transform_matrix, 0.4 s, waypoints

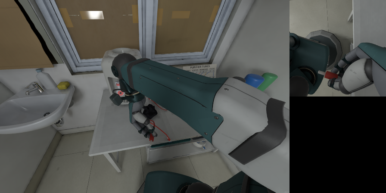R 189 199 1075, -40 -77 -50, 16 48 -86, 7, tips 15 37 124, 21 60 125, 3 56 126. Base. Camera 22 190 1397, 73 15 -66, 20 -98 0
matrix: -0.901 0.159 -0.404 0.189 0.429 0.479 -0.766 0.199 0.072 -0.863 -0.500 1.075; gripper: 0.007; thumb: 0.015 0.037 0.124; index: 0.021 0.060 0.125; middle: 0.003 0.056 0.126
base: 0.000 0.000 0.000

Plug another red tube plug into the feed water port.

matrix: -0.524 0.311 -0.793 0.226 0.852 0.188 -0.489 0.121 -0.003 -0.932 -0.363 1.039; gripper: 0.000; thumb: 0.017 0.051 0.119; index: 0.020 0.050 0.122; middle: 0.004 0.051 0.123
